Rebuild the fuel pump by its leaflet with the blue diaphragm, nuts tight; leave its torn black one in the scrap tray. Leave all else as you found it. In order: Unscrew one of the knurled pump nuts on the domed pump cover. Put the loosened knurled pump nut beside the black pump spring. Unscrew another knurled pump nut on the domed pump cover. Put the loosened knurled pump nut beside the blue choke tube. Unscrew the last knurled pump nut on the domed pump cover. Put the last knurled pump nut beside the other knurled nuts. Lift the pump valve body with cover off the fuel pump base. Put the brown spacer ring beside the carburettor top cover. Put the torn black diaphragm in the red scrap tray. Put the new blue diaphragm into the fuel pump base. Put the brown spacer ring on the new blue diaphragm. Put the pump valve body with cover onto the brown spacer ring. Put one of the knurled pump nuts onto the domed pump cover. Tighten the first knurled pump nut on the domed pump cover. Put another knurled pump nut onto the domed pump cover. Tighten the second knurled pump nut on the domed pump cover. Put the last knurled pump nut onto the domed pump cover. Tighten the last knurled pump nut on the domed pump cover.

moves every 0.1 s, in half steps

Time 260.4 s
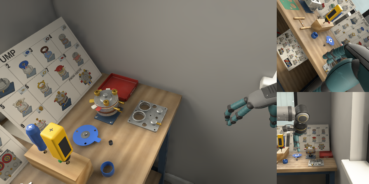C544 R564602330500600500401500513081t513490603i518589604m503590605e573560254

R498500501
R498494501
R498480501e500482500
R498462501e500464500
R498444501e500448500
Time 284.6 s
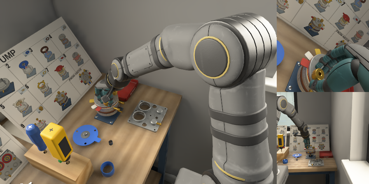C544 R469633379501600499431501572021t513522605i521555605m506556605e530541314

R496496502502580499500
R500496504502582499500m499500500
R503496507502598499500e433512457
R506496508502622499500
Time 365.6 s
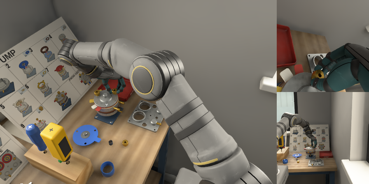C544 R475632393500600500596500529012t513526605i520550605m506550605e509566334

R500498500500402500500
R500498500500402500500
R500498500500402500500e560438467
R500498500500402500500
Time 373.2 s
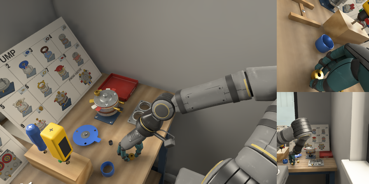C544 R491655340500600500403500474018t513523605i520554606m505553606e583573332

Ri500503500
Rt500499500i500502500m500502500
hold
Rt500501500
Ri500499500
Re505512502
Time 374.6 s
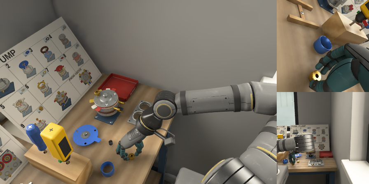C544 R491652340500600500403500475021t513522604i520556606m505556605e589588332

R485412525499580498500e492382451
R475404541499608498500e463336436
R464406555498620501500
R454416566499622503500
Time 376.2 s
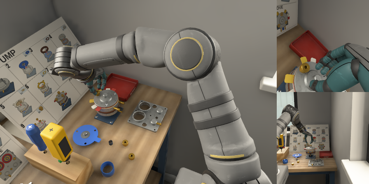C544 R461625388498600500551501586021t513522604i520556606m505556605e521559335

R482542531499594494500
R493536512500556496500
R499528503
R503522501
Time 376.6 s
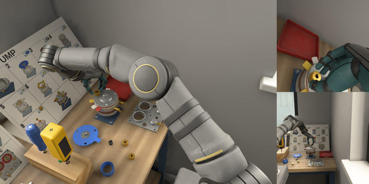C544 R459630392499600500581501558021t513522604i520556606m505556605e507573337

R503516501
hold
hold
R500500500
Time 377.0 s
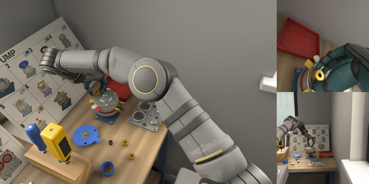C544 R459632392500600500582500558021t513522604i520556606m505556605e507574337

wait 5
R502498499
hold
hold
hold
Rt500502500i500497500m500499500
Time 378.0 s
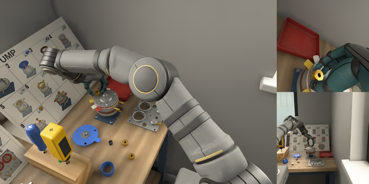C544 R459632392500600500582500558021t513522604i520556606m505556605e507574337

Rt500505500i500494500m500495500
Ri500493500
Rt500505500i500493499m500495500
Rt500501500i500497499m500499500
Rt500508498i499495498m500497499
Rt501515495i498492497m500494497
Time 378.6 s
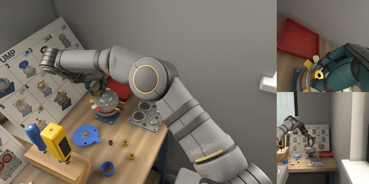C544 R459632392500600500582500558012t513526605i521550606m505551605e507574337

R500500500t502520492i497490496m500492495
R500500500500498500500t502519493m500492496
R501500502500468500500t501519493i498489496m499491496
R500498500500430500500
R502498499500398500500e584424500
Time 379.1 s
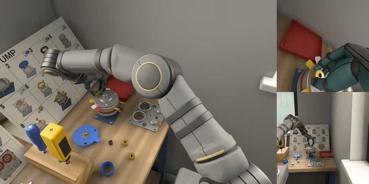C544 R459632392500600500573500568011t514527604i520549605m505551605e510570337

R502498499500384500500
R502498499500378500500
R502498499498376501500e599448493
R502498499499376503500
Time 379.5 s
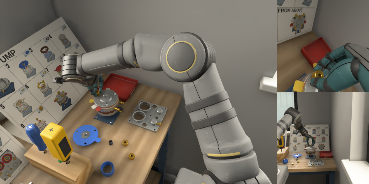C544 R459632392500600500516500599010t513527604i521549605m504550604e525559336

R500498500499376503500
R500498500499376503500e597506518
R500498500501376502500
R501498502501376502500
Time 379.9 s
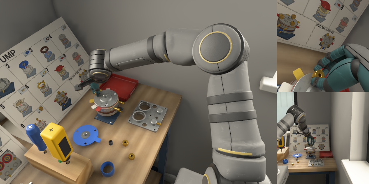C544 R459633392501600499449501586010t513527604i521549605m504551605e540558338

R501496502502376504500e592608567
R501496502500376504500
R500496504500376504500
R500498504500374504500
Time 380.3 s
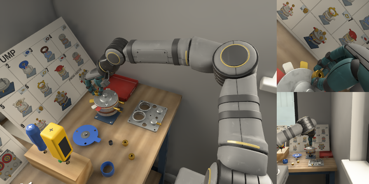C544 R459632392501600500406501534010t513527604i521549605m504551605e552576348

R499498503499374503500
R499500503499374503500
R499500503498378501500
R500500500498406501500
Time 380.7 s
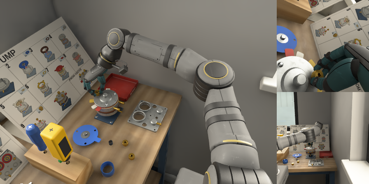C544 R459632392501600501406501466011t514527604i521550606m504550605e542591353

R500500500498444501500
R500500500498476501500
hold
hold
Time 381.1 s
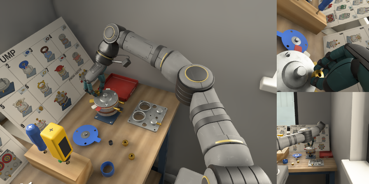C544 R459632392500600500417500444010t514527604i521550606m504550605e533593353

Rt499518493i497489496m501492497
R498498501500502500500t499511496i498493498m500495498
R498498501500506500500t500502500i500499500m500499500
R500498500500514500500t501499500i500501500m499500500e521504503
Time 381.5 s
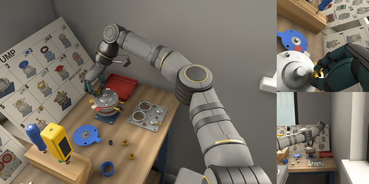C544 R459632392500600500417500445012t514526604i521550606m505551605e533593353

R500500500500530500500t501499500i500501500m500501500
R500500500500554500500t500499499i500502499m500502499
R498498501501590497500t500498500i500503500m500503500
R500496500499620498500t500497500i500504500m500504500e603440484
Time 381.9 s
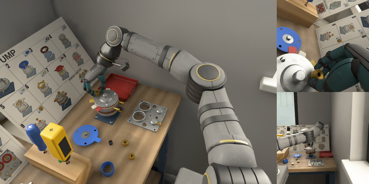C544 R459632392501600500405501468016t514524604i521553606m504553605e542591353

R499498498500640500500m500502500
R500500496499646503500t500499500
R499502494501646502500i499501500e486344434
R500504496501644502500t499500500m501501500
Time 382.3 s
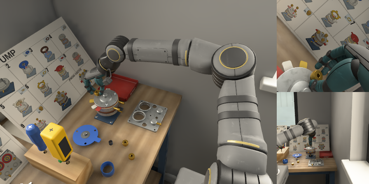C544 R459632392502600500410502544021t514522604i521556606m504555605e551572347

R502502499501644502500
R501496502503648501500
R500496504503650501500e385466459
R498494505504652500500
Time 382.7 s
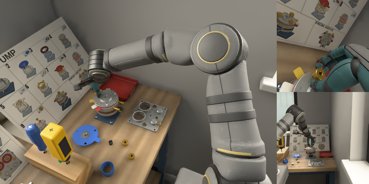C544 R459633391501600498470502595021t513523604i520556606m505556605e535556337

R498494505505652497500
R498496501505650496500e384562507
R498498496503650496500
R500500496502636495500t500501500
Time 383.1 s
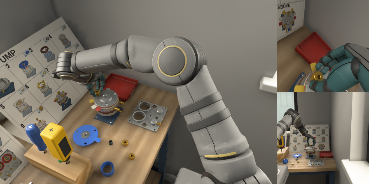C544 R459632393499600500551501586022t513522604i520556606m505556605e517564337

R501502493500596496500
hold
hold
hold
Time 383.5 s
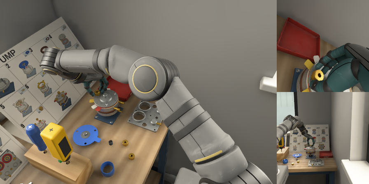C544 R459632392500600500581500558021t513522604i520556606m505556605e507573337

hold
Rt500501500i500497499
Rt500505500i500493499m500496500
hold
Rt500505500m500496500
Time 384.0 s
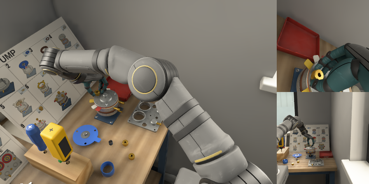C544 R459632392500600500581500558015t513525605i521552605m505553605e507573337

Rt500499500i499501500m500495500
hold
Rt500504499i499498500m500500499
Rt501512497i499495499m500499498
Rm500498499
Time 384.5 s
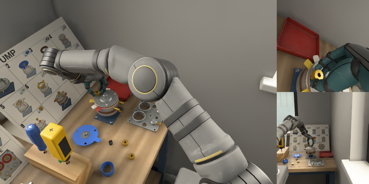C544 R459632392500600500581500558014t512525605i520552606m506552605e507573337

R499498503500474500500i499495498m500497499
R499498503500436500500t502511497i499494498m500496499e556450502
R501498502501402502500t502512497i499493498m499495498
R500498500499384503500t502513496
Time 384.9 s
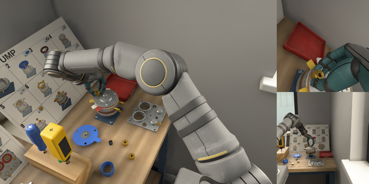C544 R459632392500600500564500577012t513526605i520551605m505551605e513567337

R500498500499376503500t501515495m500495498
R500498500498374501500t501517495i499493498m500495498e598444491
R500498500501374502500t501517494m500494497
R500498500501376502500i499492497e596480505
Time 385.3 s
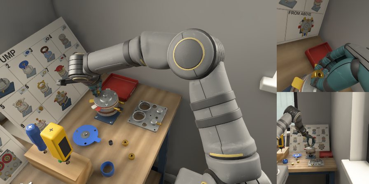C544 R459632392500600499500501600012t513527605i520551605m505551605e528557336

R500498500501376502500
R500498500499376503500
R498498501499374503500e601568554
R498496501500374504500
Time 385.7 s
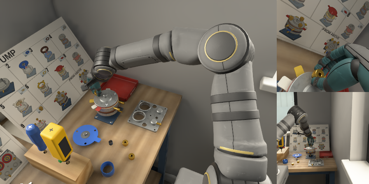C544 R459633392502600499436502577011t513528604i521551605m505552605e543559340

R499496503500376504500
R499496503500376504500
R498496501500376504500e501636553
R498498501500374504500
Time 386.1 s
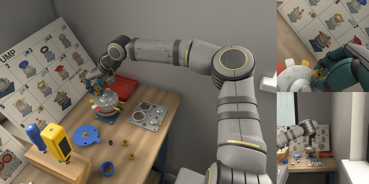C544 R459632392501600500402501519011t513527604i521551605m505551604e552580350

R498498501499374503500
R498500501499376503500
R499500498498402501500
R499500498498440501500
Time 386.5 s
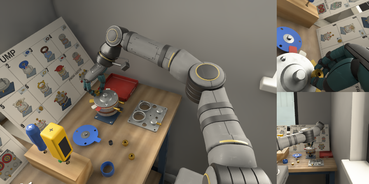C544 R459632392500600500411500454011t514527604i521551605m505551604e538592353

hold
R499498498
hold
hold
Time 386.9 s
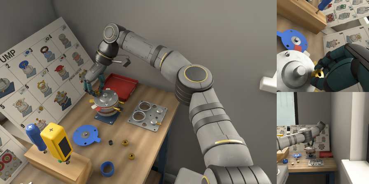C544 R459632392500600500417500444011t514527604i521551605m505551604e533593353

Rt499515495i498491497m500494498
hold
R499498498
R498498496
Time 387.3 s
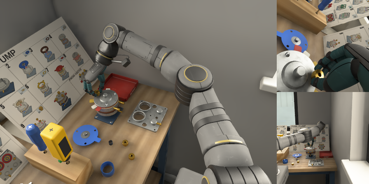C544 R459632392500600500417500444011t513527604i520551605m505551605e533593353

hold
hold
hold
R497496499500502500500t500511497i499495498m500496498
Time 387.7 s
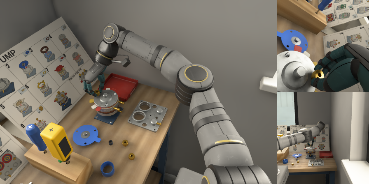C544 R459632392500600500417500444011t512527604i520550605m505551605e533592353

R497496499500508500500t500503500i500499500m500499500
R497496499500524500500t500499500i500501500m500501500
R500496500500546500500i500502500m500502500e562494504
R500498500500580500500t500499499i500502500m500503500
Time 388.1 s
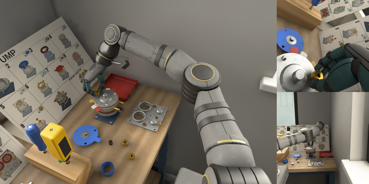C544 R459632392501600500409501458016t512524605i520552605m505552605e537592353

R500498500500612500500t500499499i500503500m500503500
R499498498500634500500t500498500i500503500e593410471
R501498497501644502500i500502500
R500502496501646502500m500501500e500348436
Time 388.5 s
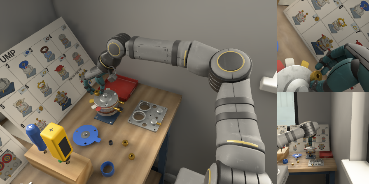C544 R459632392502600500404502529021t512522605i520555605m505555605e551580350

R500504496501644502500i500501500
R501502497501646502500t501501500m500501500
R501498502501648502500e389406429
R501494506503650501500
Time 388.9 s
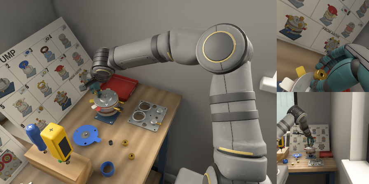C544 R459633391501600498455502589020t512523605i520556605m505556605e540558338

R501494506504652500500e389496477
R500492504505652497500
R498496501505652496500
R497496499503650496500e382580508
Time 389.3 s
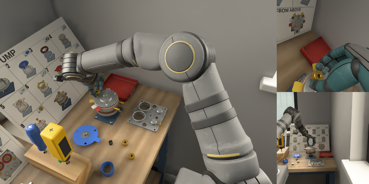C544 R459632392499600499536501593021t513523605i520556605m505556605e522559336

R498498496502644495500
R500500496500608496500
R501502493500564496500
hold
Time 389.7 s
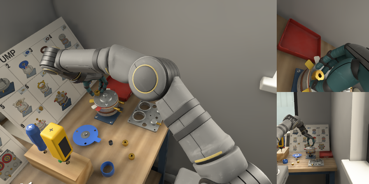C544 R459632392500600500581500559021t513523605i520556605m505556605e507572337

hold
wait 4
R501500502
hold
hold
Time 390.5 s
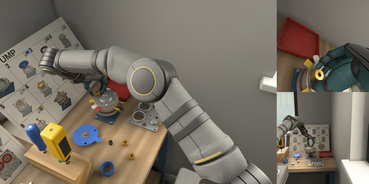C544 R459632392500600500582500558021t513523605i520556605m505556605e506573336

R501498502t500506500i500495500m500495500
hold
Rt500506500i500495500m500495500
Rt500500499i499495500m500495500
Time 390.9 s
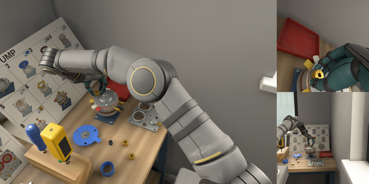C544 R459632392500600500582500558014t513525605i521552606m505552606e506573336

Rt500505498i499498499m500499499
Rt501512496i499496498m500497498
Rt502519494i499494497m500495497
Rt502519494i499493498m500493497
R501498502500482500500
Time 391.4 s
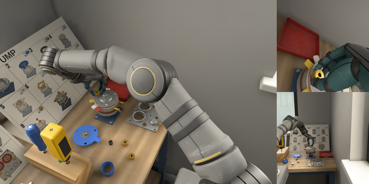C544 R459632392500600500582500558011t513527604i520551605m505551605e506573336

R501498502500446500500
R501498502501410502500e573428500
R501498502499388503500
R501498502499378503500
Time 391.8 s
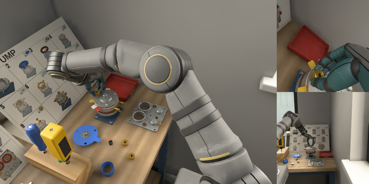C544 R459632392500600500554500584011t513527605i520550605m506551605e515564336

R501498502500376500500e598440491
R501498502500374500500
R500498500501374502500
R500498500499374503500e595492512
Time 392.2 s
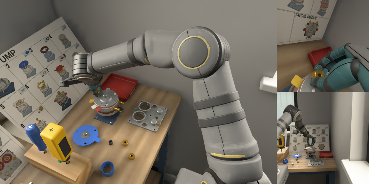C544 R459632392501600500489501599011t513527605i520550605m506551605e530556335

R500500500499374503500
R498500501499374503500
R498498501502374504500e601594567
R499496503502374504500
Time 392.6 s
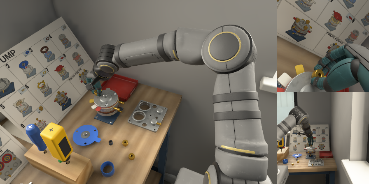C544 R459632392502600499428502569011t513527605i520551605m506551605e545561341

R499496503500374504500
R499496503500374504500
R498498501500374504500
R498498501500374504500
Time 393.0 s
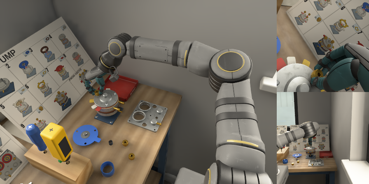C544 R459632392502600500400502507011t514527605i521551606m506551605e551582351

R498500501499374503500
R497500499497390504500
R497500499497426504500t499516495i498491497
hold
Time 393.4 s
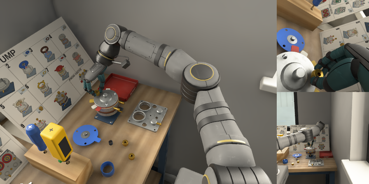C544 R459632392500600500414500449011t515528605i521552606m506551605e535592353

hold
hold
hold
R499500498502504499500t499513496i498493498m499495498e506504504
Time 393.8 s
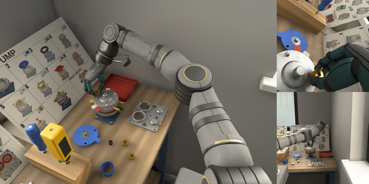C544 R459632392500600500417499444011t514527605i521551606m506551605e533592353

R499498498500510500500t499505498i499497499m500498499e517504503
R500498500500526500500t500499500i500501500m500501500e539498503
R498498501500546500500
R499498503500580500500t501499500i500502500m500502500
